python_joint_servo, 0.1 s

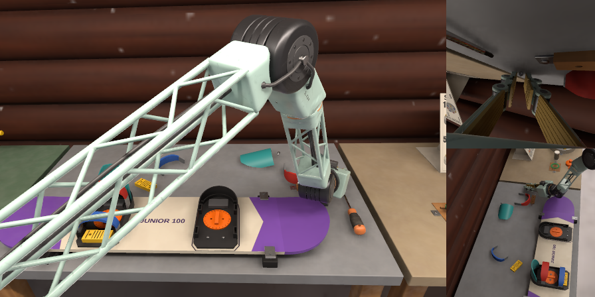R joints 45 66 91 161 44 8, 893 -743 26, 79 -46 -41, 50 86 0, 19. Torso joints 145. Camera -93 -367 717, 86 5 -51, 4 -100 -3
arm.servo_j([0.778, 1.148, 1.589, 2.810, 0.763, 0.136])
arm.gripper.move(0.019)
torso.move(0.145)

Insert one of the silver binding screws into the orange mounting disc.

arm.gripper.move(0.002)
